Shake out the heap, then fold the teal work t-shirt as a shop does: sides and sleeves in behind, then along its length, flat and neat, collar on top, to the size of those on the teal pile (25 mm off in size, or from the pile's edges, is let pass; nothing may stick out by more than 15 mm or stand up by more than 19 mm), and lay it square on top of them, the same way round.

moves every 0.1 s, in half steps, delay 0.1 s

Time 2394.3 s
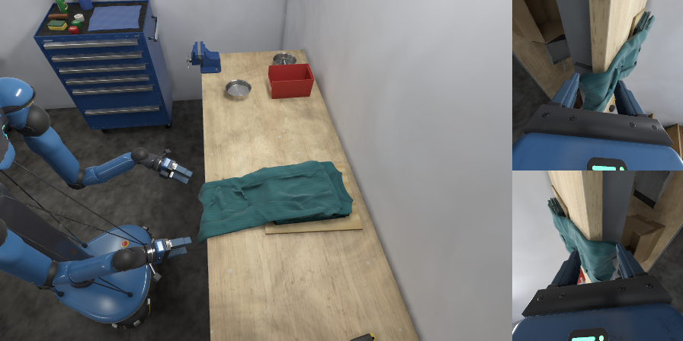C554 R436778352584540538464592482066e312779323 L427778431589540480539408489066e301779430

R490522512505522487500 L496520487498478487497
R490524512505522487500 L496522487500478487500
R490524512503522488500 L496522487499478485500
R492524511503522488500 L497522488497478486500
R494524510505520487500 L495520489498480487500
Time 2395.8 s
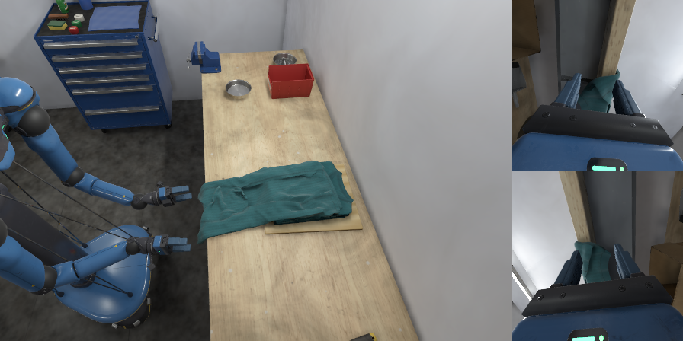C554 R433797360600492500508600500057e309779318 L426795423598493521493400498060e294779433

R504516507500504473500 L506514495505496473496
R504510507498504474500 L506510495506496475500
R505506506499504476497 L506506495506496475500
R509504505501502475500 L509502496506498475500
R512504505500500473500 L513500496506500475497
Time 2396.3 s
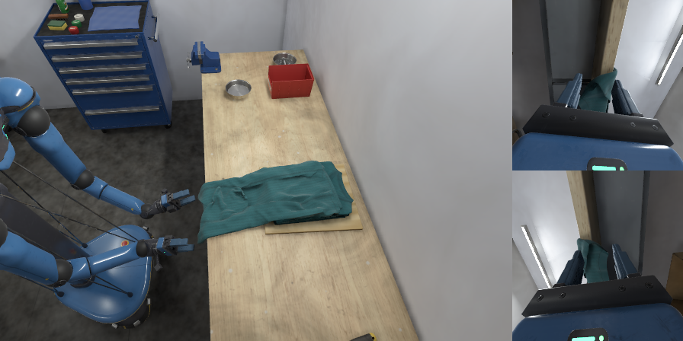C554 R434801362595468496532595499054e319779325 L428798422592468523469405492056e305779429

R514502506498500474500 L516500497506500475500
R516500506499500476500 L516500497506500477500
R515498504499500480500 L513498500505500482500
R511496504498500487497 L509496500503500488500
R504498503499500494500 L504498500501500493500
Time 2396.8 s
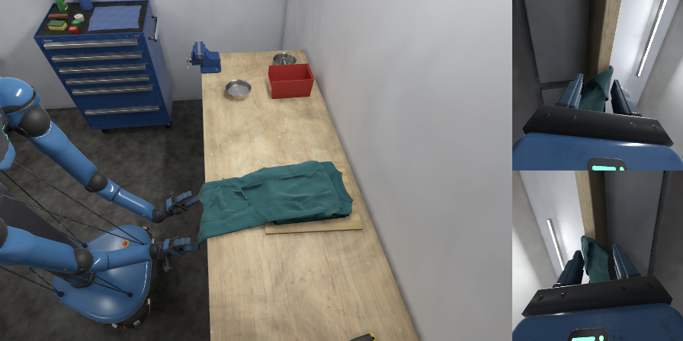C554 R438801363586448497552586498054e336776335 L432798421583449521450414488053e323777425

R500498500
hold
R499500498
hold
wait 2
R495500498501502506500 L496500500498500505500
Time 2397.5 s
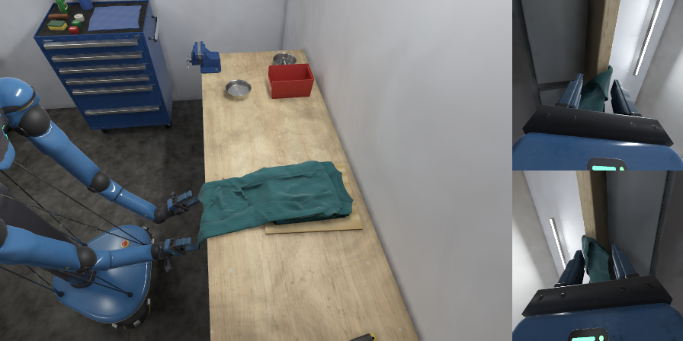C554 R438801363585447497553585498051e339776336 L432798421582447520448415487053e326776424

R489502496502502513503 L489500501497500512503
R484500494501500520500 L483500502496500520500
R481496494501500524505 L481498502495500522500
R481494494502500526500 L481496502494500525500
R486494494501500529500 L484494503493500528505
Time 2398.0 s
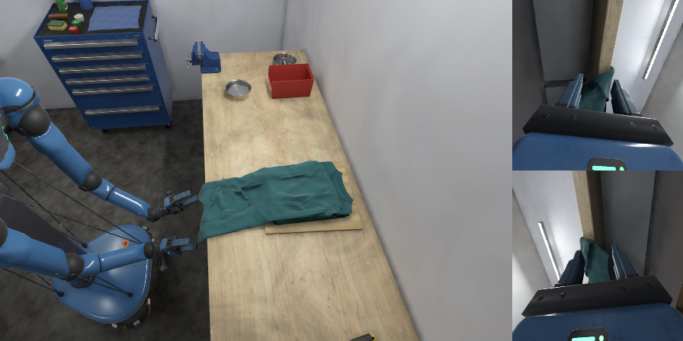C554 R435801362591459496541591498056e326779330 L429798421588459522460409490053e313779427

R489492496501498529500 L488492503493500528500
R491488495502498526503 L490488503494502525500
R491482495502498526500 L491484504494502525500
R492476497500498527500 L490480507493502528503
R492472497500498527500 L491474504493502528500
